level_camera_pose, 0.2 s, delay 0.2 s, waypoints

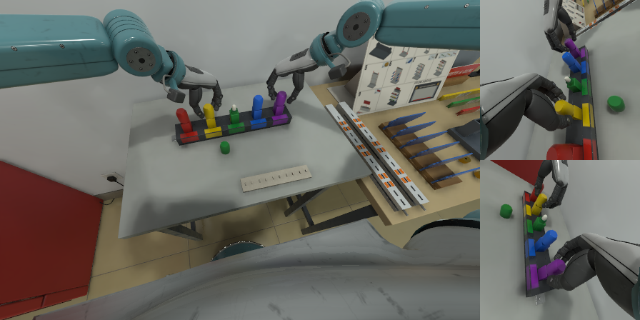R 128 329 411, 0 100 -1, -88 1 47, 34, tips 15 22 125, 24 71 125, 6 71 125. L -92 328 354, -2 100 0, -67 -1 -75, 33, tips 15 -23 124, 24 -71 125, 6 -71 125. Base. Camera 423, 0 87 50, 100 0 0
R532582353500600499412501547034t500500500i500500500m500500500 L477582339498600500433499425033t500500500i500500500m500500500 B500500500

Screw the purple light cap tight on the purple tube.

R532582353500600500403500475035t500499500i500499500 L477582339499600500507500400033t500501500
